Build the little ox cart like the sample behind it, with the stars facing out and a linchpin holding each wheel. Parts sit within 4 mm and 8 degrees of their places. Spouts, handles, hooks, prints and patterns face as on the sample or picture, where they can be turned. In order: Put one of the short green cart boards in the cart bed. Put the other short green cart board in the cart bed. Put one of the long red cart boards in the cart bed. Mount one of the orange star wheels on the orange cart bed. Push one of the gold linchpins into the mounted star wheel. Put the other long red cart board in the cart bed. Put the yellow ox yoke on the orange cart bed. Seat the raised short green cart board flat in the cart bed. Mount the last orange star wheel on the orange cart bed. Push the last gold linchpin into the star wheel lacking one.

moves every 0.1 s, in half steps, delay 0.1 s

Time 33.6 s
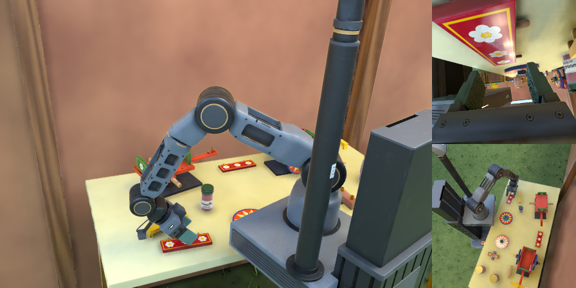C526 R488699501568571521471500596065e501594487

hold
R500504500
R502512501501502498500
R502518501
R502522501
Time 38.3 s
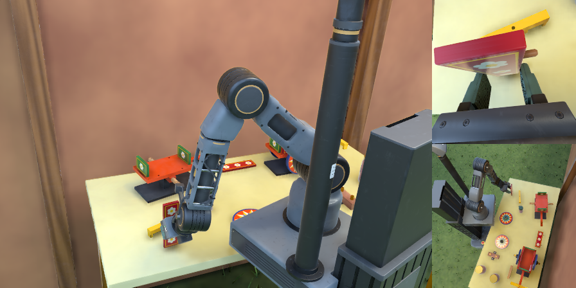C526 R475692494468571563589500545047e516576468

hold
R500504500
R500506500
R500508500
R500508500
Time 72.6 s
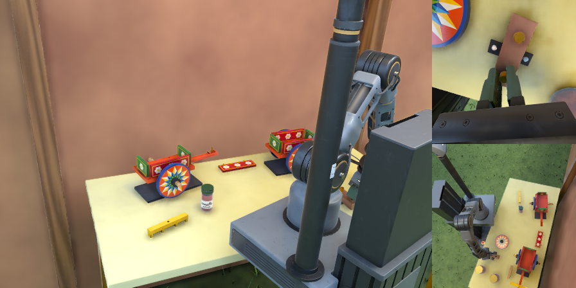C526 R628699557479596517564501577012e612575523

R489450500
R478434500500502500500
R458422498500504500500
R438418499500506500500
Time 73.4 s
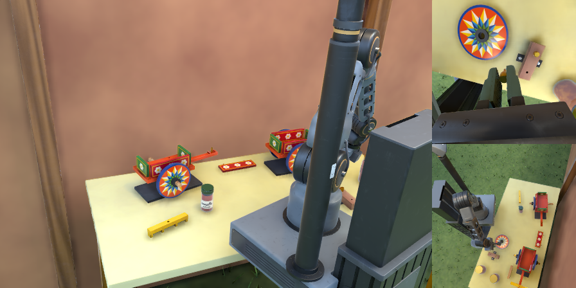C526 R606671556481597517568500573012e588556507

R384460499501506503500
R382464498499506502500
R382470498499504502500
R382476500501504503500
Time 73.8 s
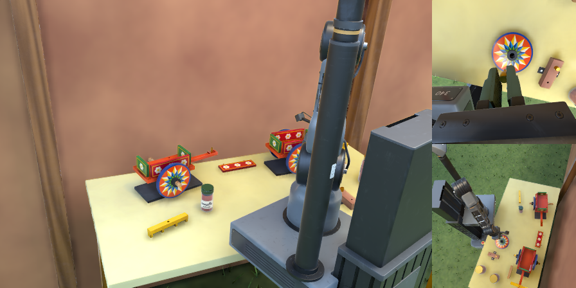C526 R581662556482597518571500570012e575551494

R380478500501506503500
R380482500499506502500
R380484500499504502500
R378488499499504502500
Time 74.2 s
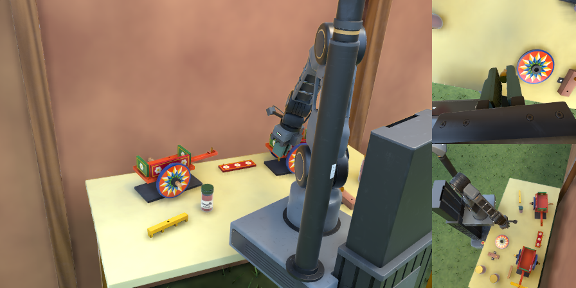C526 R556658556483597519574500567012e571551486

R378492499499506502500
R375494500501506503500
R375498500501504503500
R376504498499504502500
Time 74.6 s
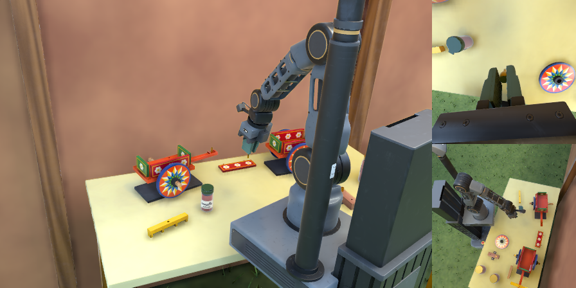C526 R530656556484597520576499564012e568551490

R376510498499506502500
R376514498499506502500
R378522499499504502500
R380532500499504502500
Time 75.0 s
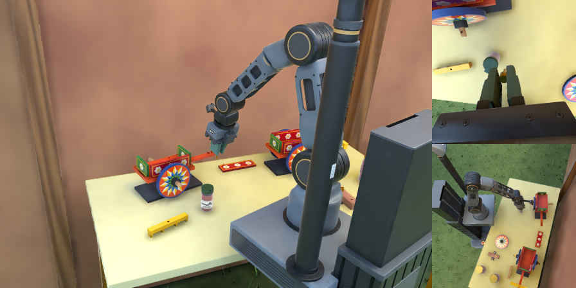C526 R503659555485597521579499561012e557553498

R387546498499506502500
R397558498500506500500
R420570501500506500500
R444574501
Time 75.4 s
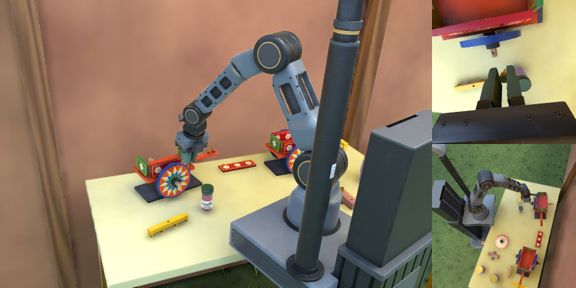C526 R481669555486597521582499558012e540561507

R468558500499502502500
R487536499
R497516501
hold
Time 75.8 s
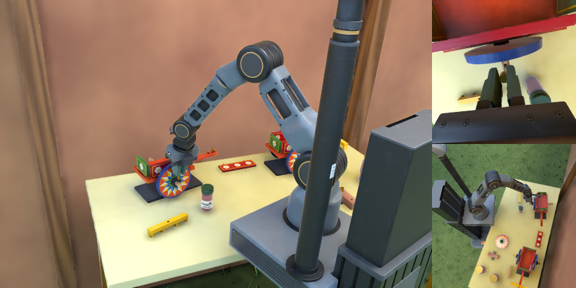C526 R475679555486597521583500556012e530569511

hold
hold
R499502502502500501500
R498504506506500502500
R499506504506500502500
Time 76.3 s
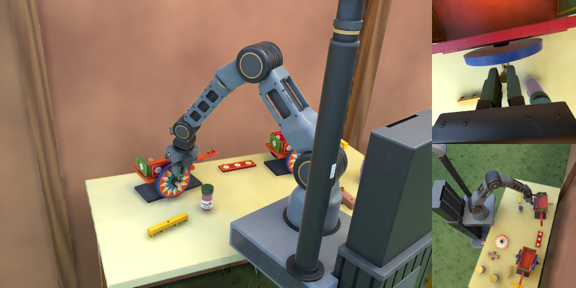C526 R475680556485596522583500556012e529569512

R499508502
R500510500
R500510500
R500510500
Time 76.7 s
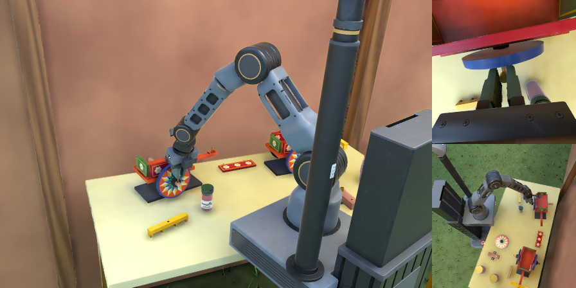C526 R474682556485596524583499556012e528570512

R500510500
R499510502
R500510500
R500508500
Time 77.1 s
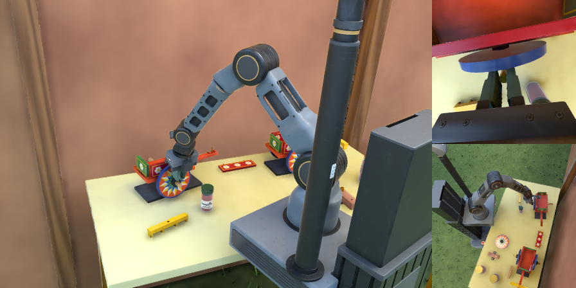C526 R474684556485596524583499556012e527571513

R500510500
R502510501
R501510503
R500510500
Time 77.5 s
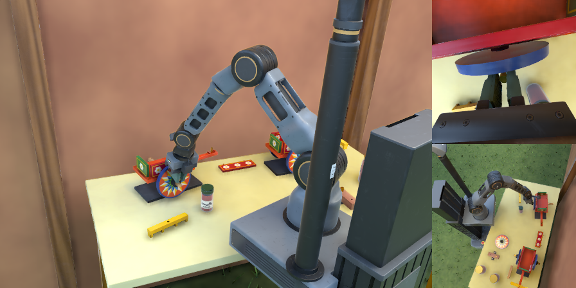C526 R475686556485596524583499556012e526572513

R500510500
R500508500
hold
R500500500
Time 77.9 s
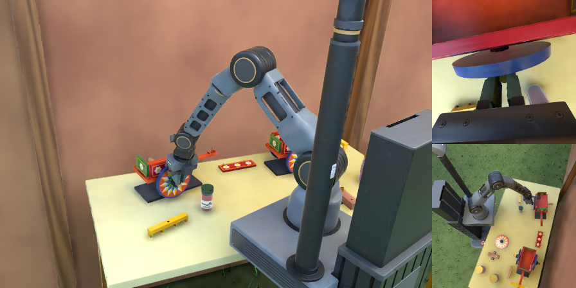C526 R475687556484596524583499556012e526573514

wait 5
R500500500500500500510
R500500500500500500509
hold
hold
hold
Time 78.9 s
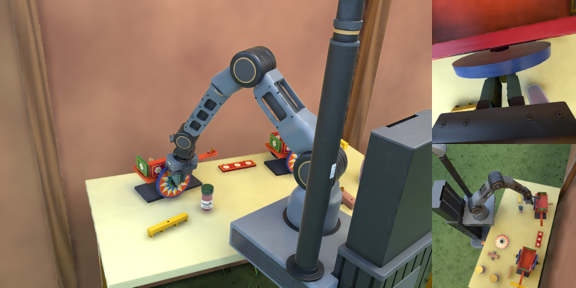C526 R475687556485596524583499556015e526573514

hold
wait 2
R500496500
R500488500
R503476497
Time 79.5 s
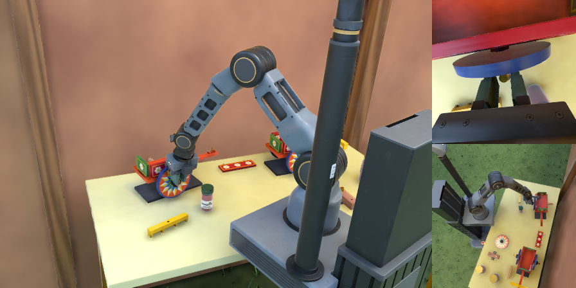C526 R475687556485596524583499556021e526573514

R506464496
R509444495497502497500
R509428495496502494500
R505422498
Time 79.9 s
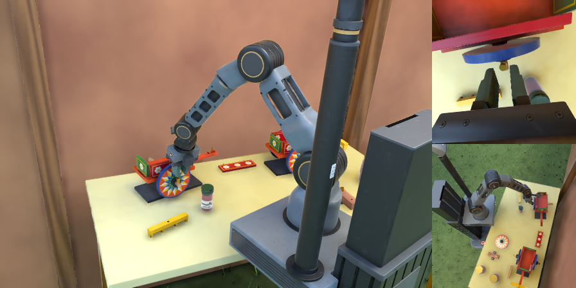C526 R476677555486596523583499556021e530568511

R500426500500500500500
R495448502503500503500
R492470503504500506500
R494488504
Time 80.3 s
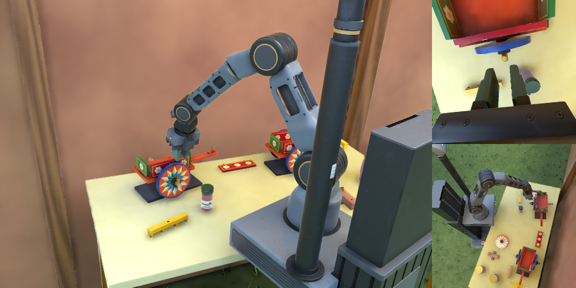C526 R476663555485596524583499556021e537562506

hold
hold
hold
B501500500
B509500499
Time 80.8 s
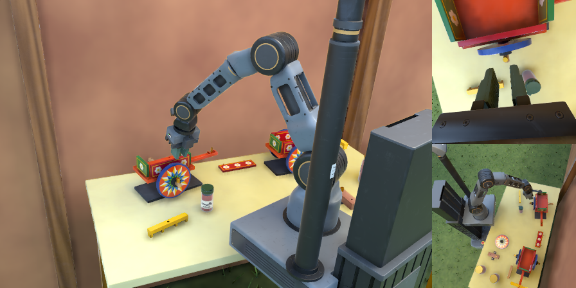C526 R475662555484596524583500556021e538562506

R500500500 B523500496
B538500494
B548500491
B554499490
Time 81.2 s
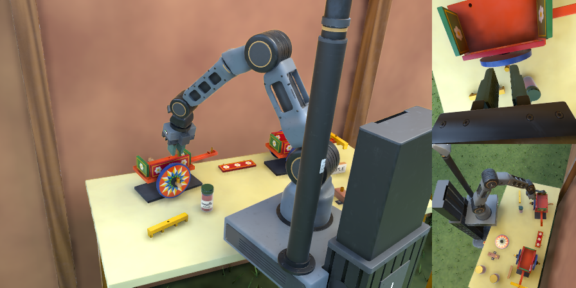C526 R470662563484596525583500555021e532562513

B554499490
B548500493
B537500496
B522500497
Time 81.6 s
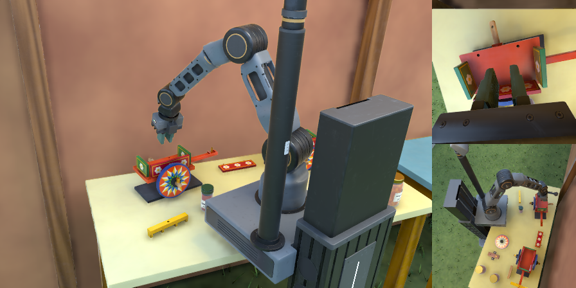C526 R459663585485596525585500553021e520562533

hold
hold
hold
hold
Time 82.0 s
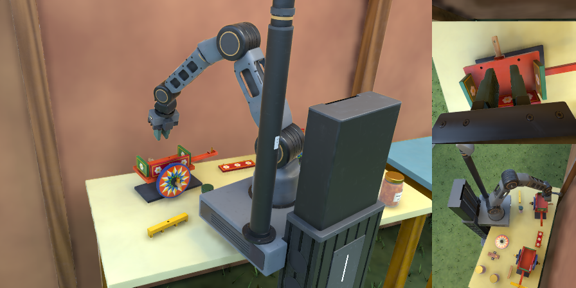C526 R456662590485596525585500552021e517562538

R507486498498494495500
R520470497497486490540
R543458504494474483540
R568458514493464474540
